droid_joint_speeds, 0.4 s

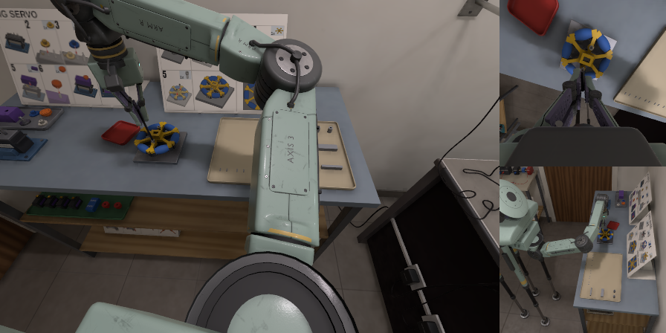R joints 1 107 -76 88 -73 104 -119, 596 378 147, 0 0 -100, 50 -87 0, 4. Torso joints 606. Base. Camera 229 16 489, 60 13 -79, 21 -98 0

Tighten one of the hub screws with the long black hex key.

[-0.03, -0.02, 0.02, 0.00, -0.01, 0.03, -1.85, 1.00, -0.001, 0.000, 0.000, 0.000]
